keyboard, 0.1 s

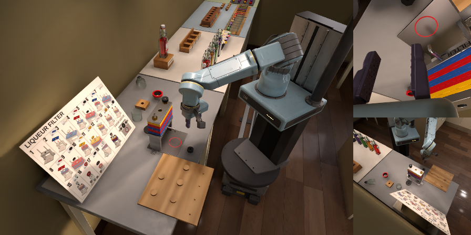R 60 675 668, -1 100 1, -81 0 -58, 42. Base. Camera 1689, 1 69 72, 100 -1 0

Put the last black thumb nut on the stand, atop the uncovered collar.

> d8 f19 s10 q9
